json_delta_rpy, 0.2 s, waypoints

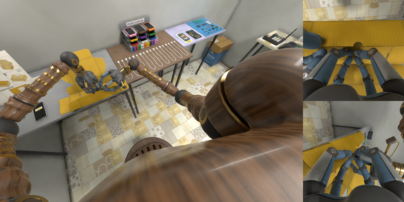R 659 86 885, -1 92 -39, 65 30 70, 24, tips 0 -20 177, 24 0 179, 0 23 178, -24 0 179. L 710 163 841, 1 0 -100, -71 70 -1, 15, tips 0 17 179, 18 0 179, 0 -17 179, -17 0 179. Base. Head -26 61. Camera 91 -29 1497, 44 -22 -87, -44 -90 0

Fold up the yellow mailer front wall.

{"right": {"position": {"x": -26.7, "y": -2.5, "z": 11.8}, "rotation": {"roll": 3.1, "pitch": -2.6, "yaw": 0.4}, "grip": 0.15, "thumb": {"thumb_x": 0.0, "thumb_y": -3.0, "thumb_z": 2.0}, "index": {"index_x": -0.2, "index_y": 0.0, "index_z": 0.0}, "middle": {"middle_x": 0.2, "middle_y": 1.9, "middle_z": 1.7}, "ring": {"ring_x": 0.5, "ring_y": 0.0, "ring_z": -0.5}}, "left": {"position": {"x": -0.3, "y": 0.0, "z": -13.5}, "rotation": {"roll": 0.1, "pitch": 0.2, "yaw": 0.1}, "grip": 0.14, "thumb": {"thumb_x": 0.0, "thumb_y": 7.1, "thumb_z": 3.5}, "index": {"index_x": 6.8, "index_y": -1.9, "index_z": 3.4}, "middle": {"middle_x": -2.8, "middle_y": -4.2, "middle_z": 2.3}, "ring": {"ring_x": -5.0, "ring_y": -2.1, "ring_z": 2.0}}, "base": {"forward": 0.1, "left": 0.0, "turn_left": 0.0}}
